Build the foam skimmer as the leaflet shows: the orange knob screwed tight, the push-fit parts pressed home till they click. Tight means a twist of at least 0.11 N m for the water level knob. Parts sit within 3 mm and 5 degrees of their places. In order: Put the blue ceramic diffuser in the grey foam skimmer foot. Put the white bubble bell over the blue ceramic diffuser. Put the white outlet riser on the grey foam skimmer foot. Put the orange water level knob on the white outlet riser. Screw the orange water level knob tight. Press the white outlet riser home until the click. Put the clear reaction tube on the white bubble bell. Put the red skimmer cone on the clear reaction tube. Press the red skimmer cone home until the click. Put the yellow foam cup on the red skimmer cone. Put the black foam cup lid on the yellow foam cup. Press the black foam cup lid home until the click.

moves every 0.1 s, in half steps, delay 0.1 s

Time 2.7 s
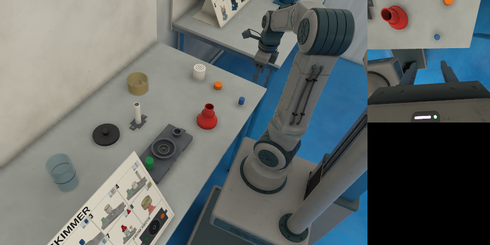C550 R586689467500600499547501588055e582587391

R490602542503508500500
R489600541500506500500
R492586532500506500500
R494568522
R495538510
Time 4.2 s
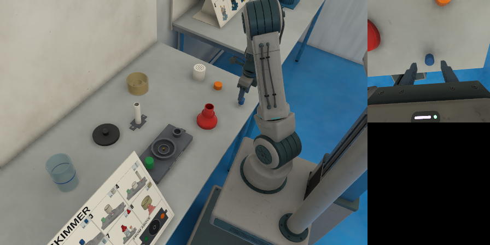C550 R582729479500600500553500585055e560603427

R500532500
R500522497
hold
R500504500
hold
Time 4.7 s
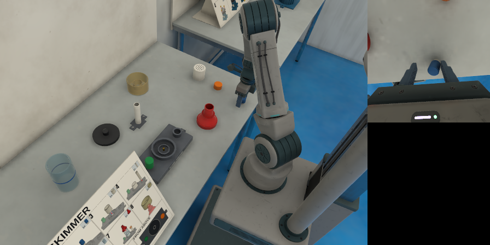C550 R581737479500600500553500585055e560607433

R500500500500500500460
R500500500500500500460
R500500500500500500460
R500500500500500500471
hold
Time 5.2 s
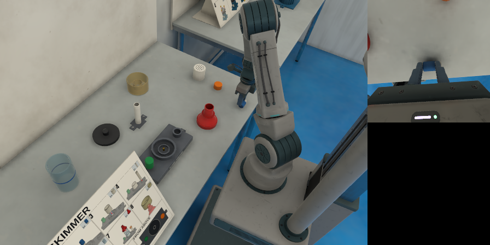C550 R581737480500600500552500585029e560607433

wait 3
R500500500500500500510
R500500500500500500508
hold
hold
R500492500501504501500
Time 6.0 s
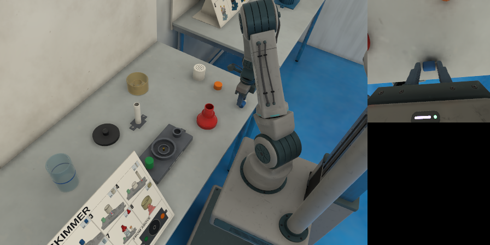C550 R581737480500600500552500585037e560607433

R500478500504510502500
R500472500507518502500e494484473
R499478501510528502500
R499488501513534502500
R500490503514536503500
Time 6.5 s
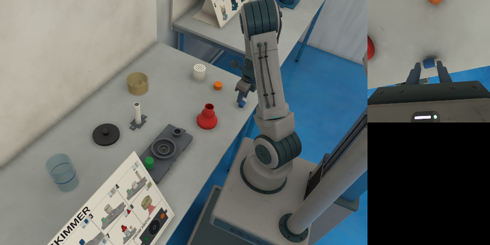C550 R581732480499600506565496576037e560604428

R500490500514536503500
R500492500514536503500
R499492499516536502514
R500492497516536502500
R499492496514536503500
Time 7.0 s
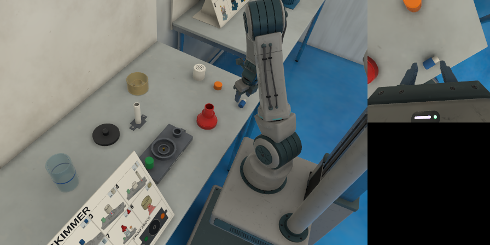C550 R581730480500598519585490551051e561601423

R499494496514538503500
R499496496514538503500
R499496496514536503500
R499496496514536503500
R499496496514536503500
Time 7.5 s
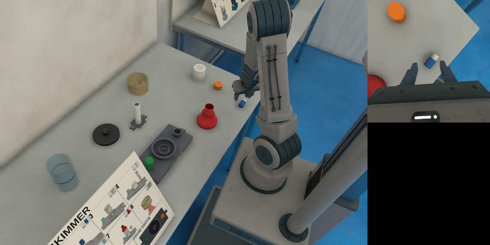C550 R581729479505595530597488520051e563598419

R499496493514536503500
R502496493514536503500e547488497
R502496493514536503500e550490500
R500496494516536502500
R499496496516536502500
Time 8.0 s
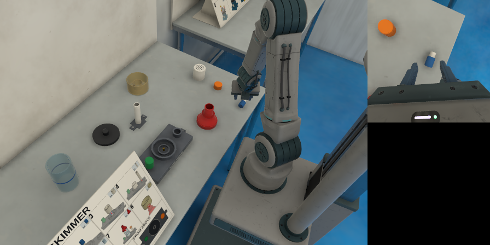C550 R581728478513591539599491487051e571595417

R499498493514536503500
R499498493514536503500
R500498492514536503500
R499498490514534503500
R496500484511530503500
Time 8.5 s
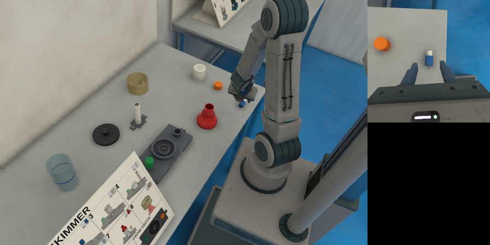C550 R580728476524586544590497456051e572595417

R496500484507520502500
R496500490
R500500497501502499500
hold
R500500500
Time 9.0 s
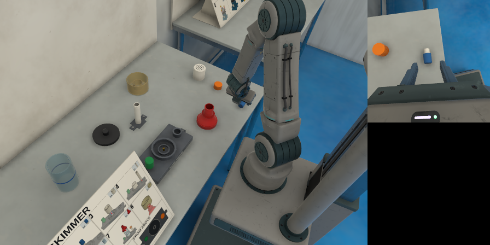C550 R580728473529585545584500446051e570595417

R499504501
R501520510499498501500
R504538519499496501500e503526550
R506548524500496500500
R508546523501496501500
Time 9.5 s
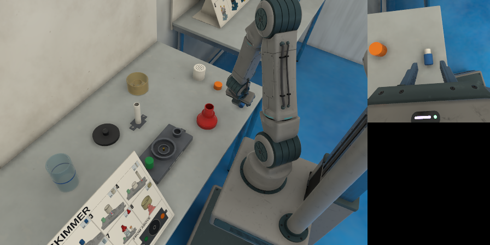C550 R580733476528585545585500447051e569598422

R506536519
R507524513
R504512507
hold
hold
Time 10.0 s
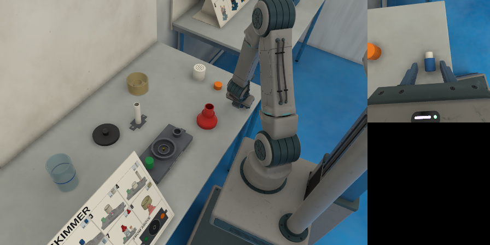C550 R582740479527585545585500448051e570604433

R500498500500500500460
R500498500500500500460
R500500500500500500464
hold
hold
hold
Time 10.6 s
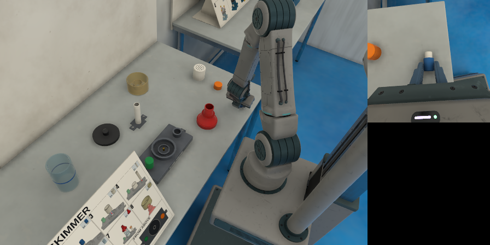C550 R582739479527585546586500448023e570604432

R500472497493498501500
R499444493486498502500
R490436490483496505500
R485452487483496505500e502468441
R485464490486496505500e527476461
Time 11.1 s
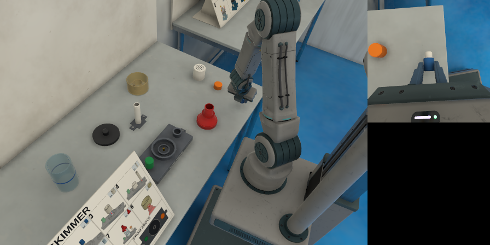C550 R581730478524589539587498450023e569598421

R486466488486496505500e546478468
R485464484483496505500e553482469
R468456472477496508500e555480462
R450448459470494509500
R434448444464492512500
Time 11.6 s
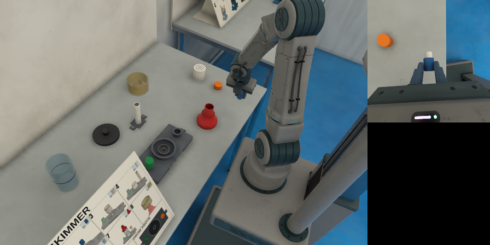C550 R575720474519595526588495453023e579592412

R423454435461490514500
R424464437466490513500
R434478444471492510500
R442486453474494508500
R446488454473496509500
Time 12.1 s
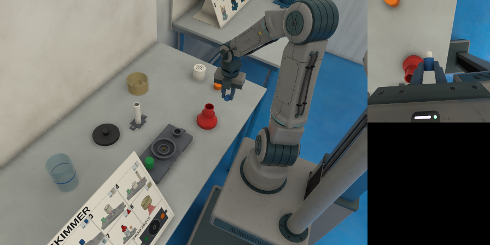C550 R558710459509600500592492462023e583590404

R434488444469494510500
R420488432464492512500
R412488426461490512500
R412488426461490512500e552560608
R413488428461490512500e540574616
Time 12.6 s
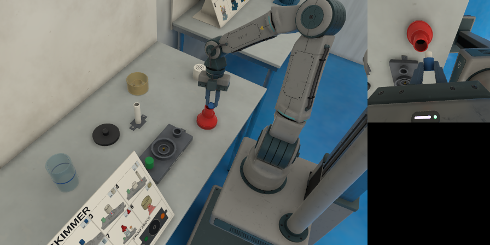C550 R539707444501596473595490471023e596595419

R413490428461492514500e526586618
R412494426460492513500e506594618
R412498426461492512500e486602614
R413502428461492512500e470610608
R414510429463492513500e463628604
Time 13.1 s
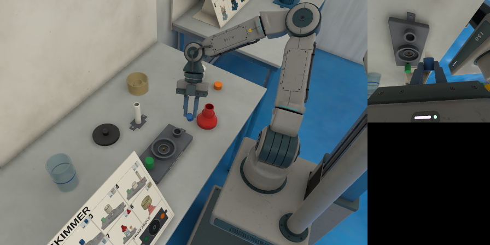C550 R517706426495582443598492481023e599616447

R417522432463492513500e456654602
R423536438463492513500e452680595
R438554449463492513500e458700578
R456564462467492512500e467696553
R477564478480496508500e488656528
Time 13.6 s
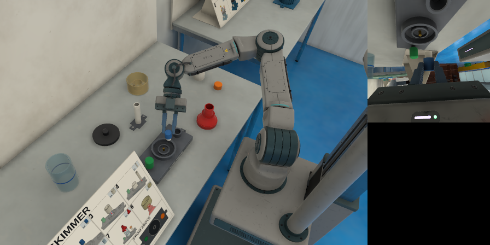C550 R499714410493559419599498490023e588655471

R490550490490498504500e493598510
R499528499e503542503
Re497514500
hold
hold
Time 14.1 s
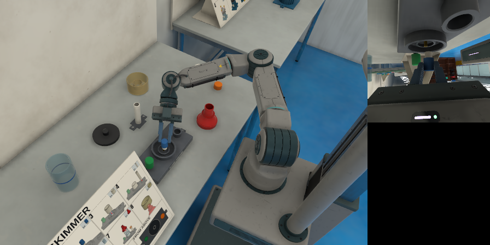C550 R497723408493553415600500492023e586678475

hold
R500500503
R498500507
R495500510
R496502507
R498508504
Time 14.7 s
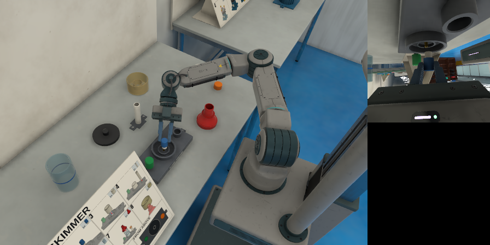C550 R496723409493553415600500492023e586679475

R499512501
R500512500
R500510500
R500510500
R500512500
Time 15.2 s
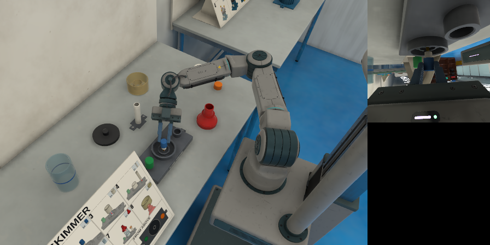C550 R496725410493553415600500492023e586680475

R500512500
R501514499
R501512499
R501512499
R501512499
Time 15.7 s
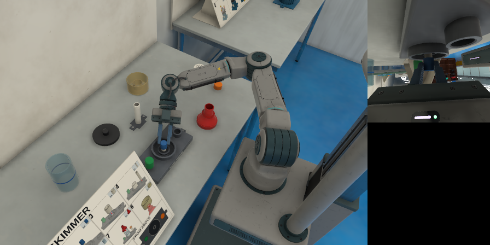C550 R496728410492553415600501491023e586682475

R501512499
R500514497
R500518497
R500520500
R500526500
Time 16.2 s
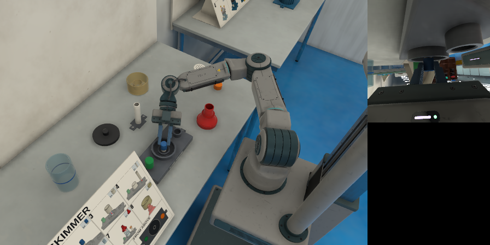C550 R496729410492552415600501492023e585683475

R499502501501500499500
R499500501504500499500
hold
hold
hold
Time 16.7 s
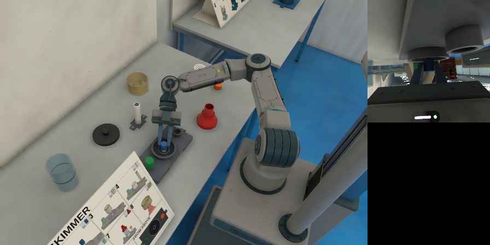C550 R496730410493551415600501492023e585684475

hold
R500498500504502499500
hold
R500496500
hold
hold
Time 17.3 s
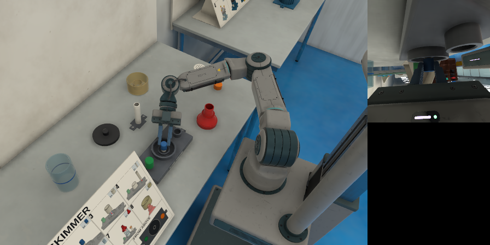C550 R496730410492553416600501491023e586682475

R500500500499500499532
R500502500
hold
hold
R500502500
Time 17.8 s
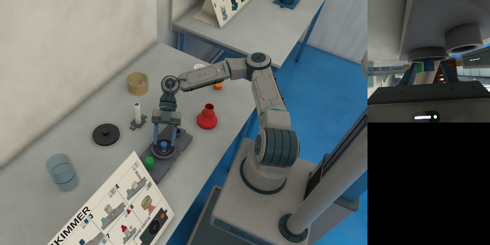C550 R496730410493553415600500491055e585683475

hold
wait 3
R501486513515504505500
R502474526531506512500
R502464534539506515500
R500468535539506515500
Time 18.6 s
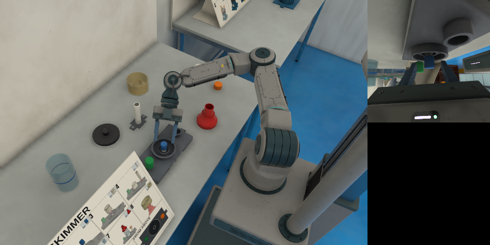C550 R496727413488563423599507489055e588676474

R500466535538506514500
R503466533536504512500e525412480
R501478521524502508500e513418479
R498490507510502505500e499430479
Re492440480
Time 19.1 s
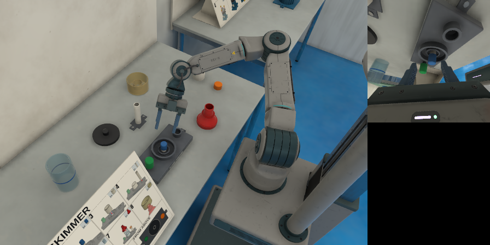C550 R496719420478579443598519489055e594655470

Re485442478
R501496504504500502530e491446478
R502484517518502505500e508444473
R505472531532504511500e524434464
R506468538538504514500e530424453
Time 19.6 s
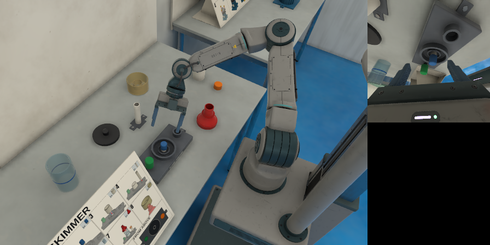C550 R497717423475583450597523490085e592641465

R509470544541504514500e530422447
R510474551539504513500e527426444
R511478556539504513500
R512484563539504513500
R513486567541502511500
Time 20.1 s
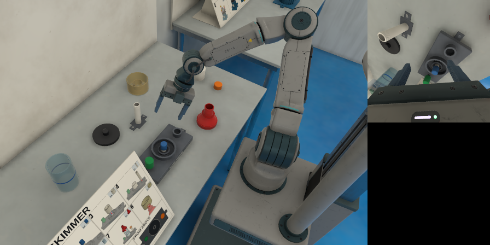C550 R499710435464591481593536497085e600622452

R515488571541502511500
R519492576541502511500
R521496584541500511500
R524496590542498510500e486448436
R525496597541496508500e474450437
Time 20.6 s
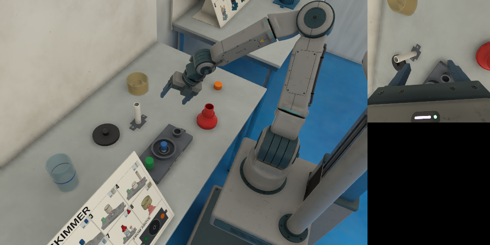C550 R503708454455588513589544511085e603609438

R528496600538492508500
R528494600535488508500e467470459
R528494597531486507500e489490486
R531492597528482504500e507506507
R536494606525478501500e500508514
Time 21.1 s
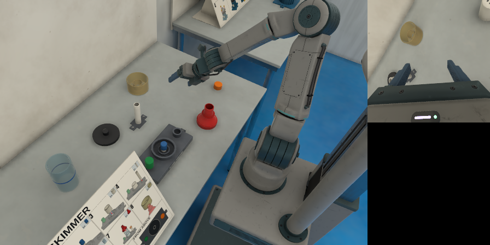C550 R510707478447578534584543533085e598601427

R532498599520478498500e456494500
R522498576513480496500e435488492
R515496560509484495500e446494498
R521500554506484495500e469504510
R524506560505482490500e471512522
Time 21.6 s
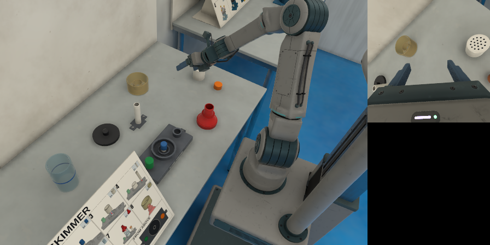C550 R517706498443575533577536552085e589601428

R527512573503476483500
R530518579501472475500
R532526572498470472500
R531530559495474469500
R528532548493476466500
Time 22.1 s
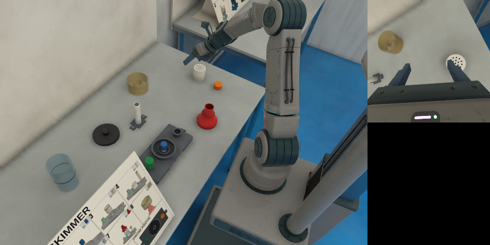C550 R524711515451584521569523569085e579606436

R524532538493478466500
R522532532491480464500
R522532523491482464500
R518530519491482464500
R517528515491482464500
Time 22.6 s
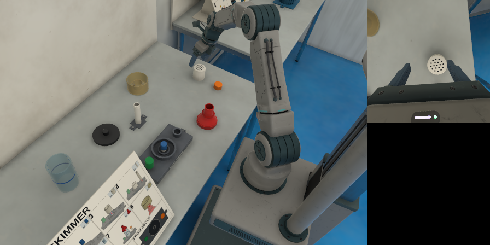C550 R531718524476597507560509580085e566616445

R517524512491484462500
R511518506493488469500
hold
R503500500499498496500
hold
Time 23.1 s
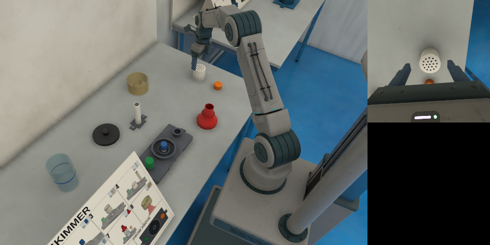C550 R534723526499600500553500585085e556625450

hold
hold
hold
R503522497
R507544496
R507556496500500497500
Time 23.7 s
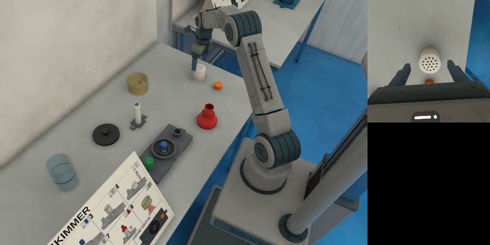C550 R534725525499600500552500585085e556625450

R503550500
R500538500
R500528500
R500512500
hold
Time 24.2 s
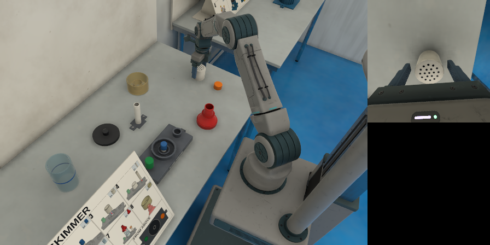C550 R535735525500600500552500585085e555630453

hold
R500500500500500500460
R500500500500500500460
R500500500500500500460
R500500500500500500490
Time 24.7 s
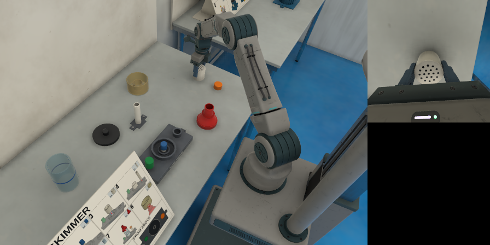C550 R535735525500600500552500585057e554631453

R500500500500500500490
R500500500500500500490
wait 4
R496478487
R490456471
R479444440
R472450414
R465460396
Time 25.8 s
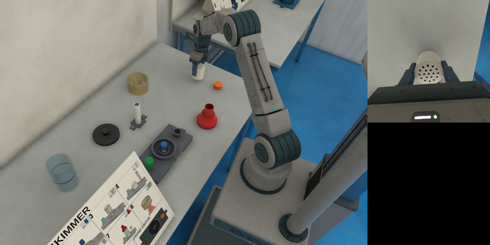C550 R532728517500600501552499585057e554624448

R464466391
R465472390
R464474391
R464476388
R462478390
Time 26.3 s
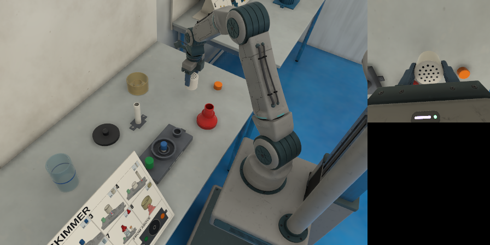C550 R523720490500600501552499585057e553608429

R464480388
R462480390
R462480390
R462480390
R464480388
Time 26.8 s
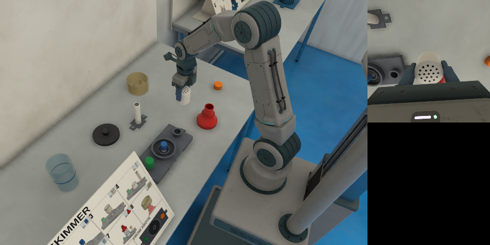C550 R513715463500600501553499585057e554599412

R464480388
R462480390
R462482390
R462486390
R464492388
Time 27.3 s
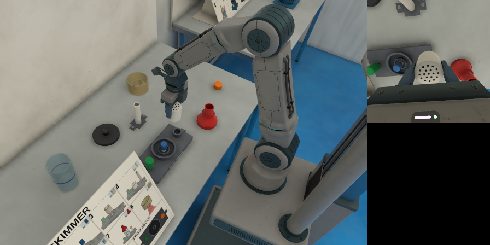C550 R504710435500600501553499585057e557593397

R465504390
R466518397497500500500
R476542424
R486564456
R495568483500500500500
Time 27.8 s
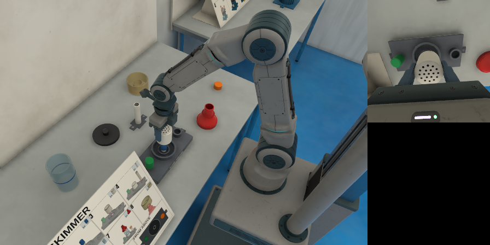C550 R496715411500600500552500585057e555593390

R499556496
R500530500
hold
R499500501
hold
hold
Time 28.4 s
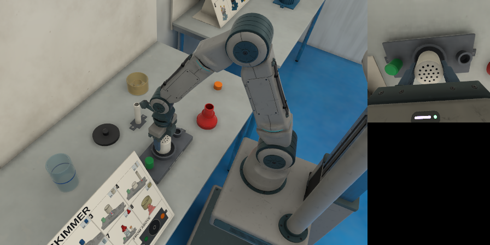C550 R496725410500600501553500585057e546596392

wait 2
R503502500
R506506500
R506508500
R501510501
R500510500
